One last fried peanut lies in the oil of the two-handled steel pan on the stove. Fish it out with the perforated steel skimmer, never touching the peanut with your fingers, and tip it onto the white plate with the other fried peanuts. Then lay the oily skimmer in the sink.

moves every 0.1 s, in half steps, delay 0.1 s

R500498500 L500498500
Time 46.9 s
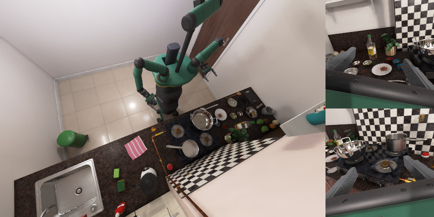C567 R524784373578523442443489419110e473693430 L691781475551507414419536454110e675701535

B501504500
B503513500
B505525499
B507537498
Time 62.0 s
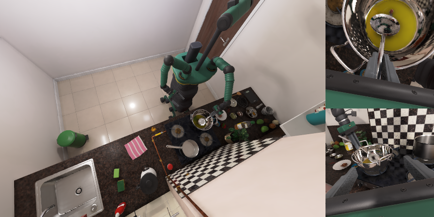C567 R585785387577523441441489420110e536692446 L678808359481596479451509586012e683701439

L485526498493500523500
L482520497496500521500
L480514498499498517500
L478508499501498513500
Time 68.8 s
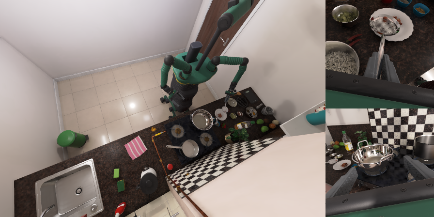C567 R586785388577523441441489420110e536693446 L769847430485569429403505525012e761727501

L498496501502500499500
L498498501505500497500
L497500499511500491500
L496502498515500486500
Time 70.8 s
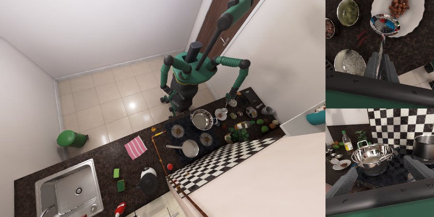C567 R585785387577523441441489420110e535693446 L761829420523595479410529532012e722693457

L500432535479480508500
L506434550479478508500
L518438566477478509500
L526444580477476512500e533462622
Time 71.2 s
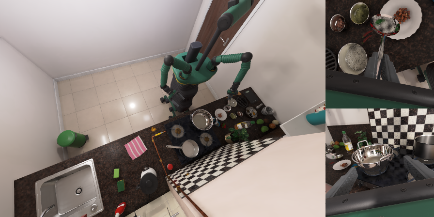C567 R585785387577523441441489420110e535693446 L760816426523593469405528515013e722682470

L529448585477476512500e533470634
L530452587477478509500e522478636
L531450584476478507500e506484631
L529448585476478510500e490488624
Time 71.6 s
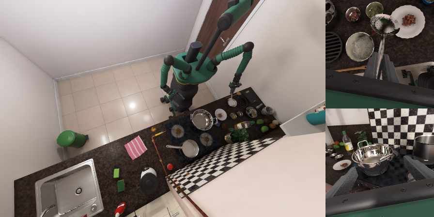C567 R585785387577523441441489420110e535693445 L765806441523589460403523497013e727675496

L530448582476476510500e476488605
L529448580476476510500e464486573
L528446579476476510500e458482543
L525446578477476509500
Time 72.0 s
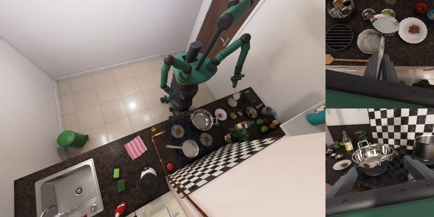C567 R586784388577523441441489420110e535693445 L771796458525582449404515477013e721671517

L524450572479478508500
L522456561481482507500
L519466547485486506500
L514476531489490504500
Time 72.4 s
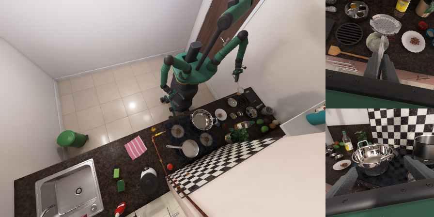C567 R585785388577523441441489420110e535693445 L776784475530574440409504458013e714668521

L506486515494494501500
L504494507
hold
hold
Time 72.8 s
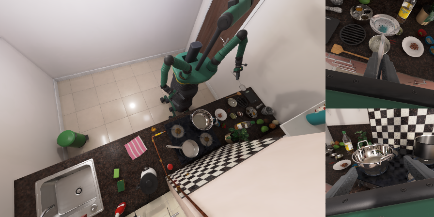C567 R586785388577523441441489420110e535693445 L778781479532572438411500454013e712668522

hold
hold
hold
L502498499
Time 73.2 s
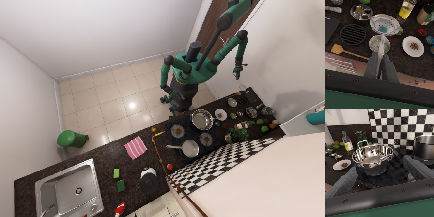C567 R585785388577523441441489420110e535693445 L778781479532572438411500454013e712668522

hold
hold
L501498502
hold
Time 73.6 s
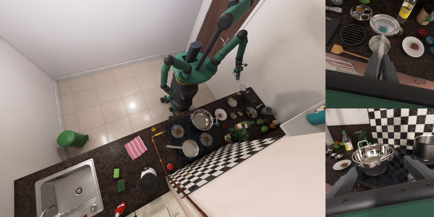C567 R585785388577523441441489420110e535693445 L778782479532572438411500454013e713668522

hold
B500495497
B501486491
B501476486
